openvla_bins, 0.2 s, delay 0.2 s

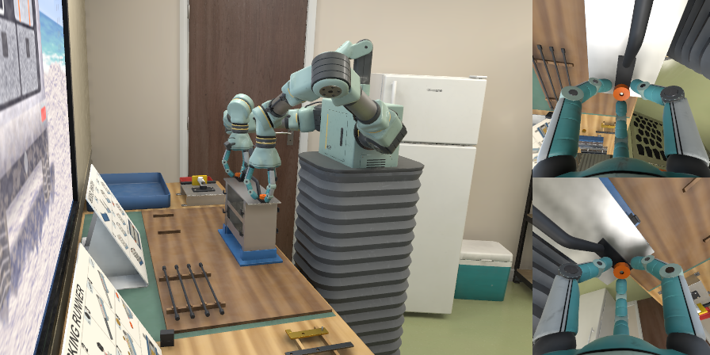R -99 -15 1667, -4 97 24, -59 -22 78, 33, tips 0 -23 146, 21 12 146, -22 13 146. L -8 53 1397, -4 97 24, 55 -17 82, 32, tips 0 24 147, 21 -12 147, -21 -12 147. Base. Camera 611, 4 -97 -23

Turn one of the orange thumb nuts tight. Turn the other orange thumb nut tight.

128 128 128 125 185 141 39 128 129 128 127 128 128 129 127 128 129 128 128 126 186 144 12 128 126 128 126 129 128 130 129 128 128 128 128
